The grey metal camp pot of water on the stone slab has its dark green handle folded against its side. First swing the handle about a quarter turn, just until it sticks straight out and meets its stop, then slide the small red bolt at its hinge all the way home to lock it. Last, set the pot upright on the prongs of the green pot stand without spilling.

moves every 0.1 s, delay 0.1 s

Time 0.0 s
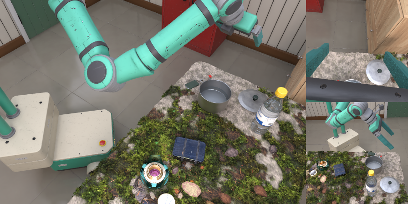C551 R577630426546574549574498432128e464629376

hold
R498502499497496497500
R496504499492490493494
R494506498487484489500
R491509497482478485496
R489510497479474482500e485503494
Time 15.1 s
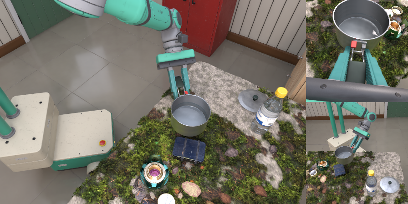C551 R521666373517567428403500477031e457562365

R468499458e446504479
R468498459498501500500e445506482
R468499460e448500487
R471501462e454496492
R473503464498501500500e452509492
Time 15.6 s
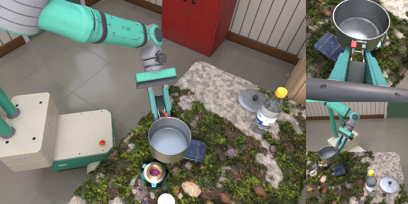C551 R504666351516567428402500478031e428562356

R477508471e460516493
R483513479
R490513487
R495512493
R498511498
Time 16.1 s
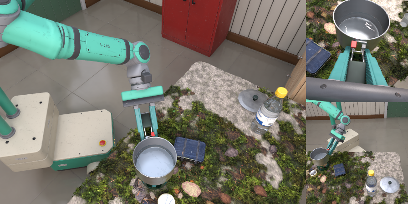C551 R496673340516567427402499479031e416569354

R499508500
R500503500
hold
R500500500500500500500
hold
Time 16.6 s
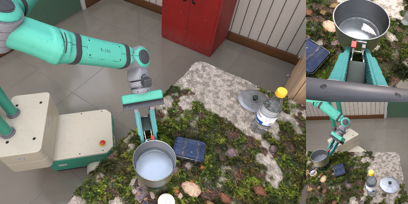C551 R496675340516566427402500479031e416571354

R499500500
R500500500501501501516
R501500501
R501501501501500500500
hold
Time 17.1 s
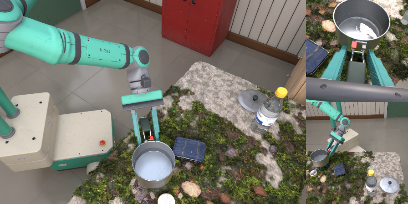C551 R496676340516567427402500479047e416571354

R499498501500500500507
R498487508
R496475515500500500510
R495468520
R495464522500500500509
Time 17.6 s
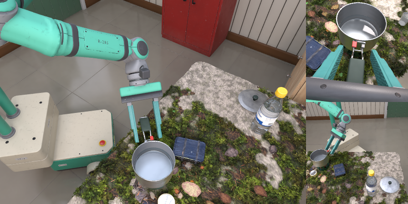C551 R495666345516567427402500478064e415564355

R495462523
R495463523500501501508e498479505
R496467521e498485504
R497473517
R498485509
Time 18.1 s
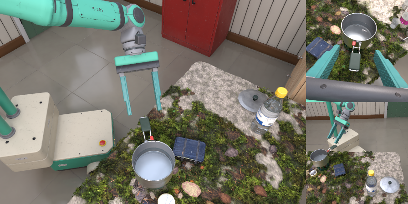C551 R492648357515567428402500479081e413553358

hold
hold
R501500500
hold
hold
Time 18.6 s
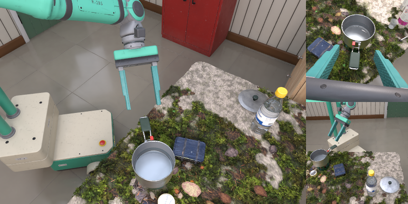C551 R492646358515567427402499479081e414552358

hold
hold
hold
hold
hold
